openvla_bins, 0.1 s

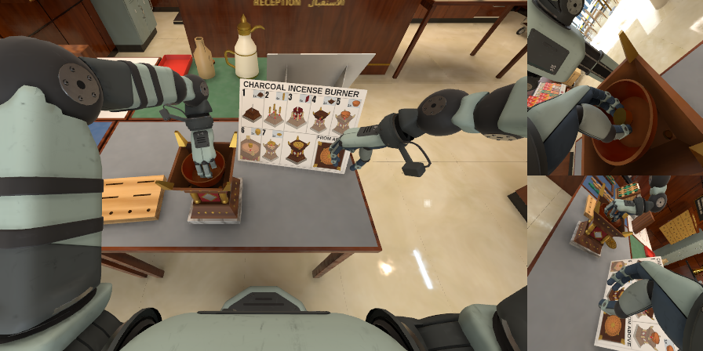R 193 -28 490, 1 57 82, -86 -41 29, 26, tips 13 20 104, 20 58 105, 6 58 105, -8 34 55. L -158 -18 571, 0 56 83, -19 -81 55, 23, tips 12 -19 105, 21 -56 105, 4 -53 105, -8 -35 48. Base. Head 0 55. Camera 657, 0 -57 -82

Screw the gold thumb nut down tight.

128 128 128 128 128 128 82 128 128 128 128 128 128 128 128 128 128 128 128 128 128 128 128 108 99 74 128 129 127 128 128 128 128 128 128 128 128 128 128 128 128 128 128
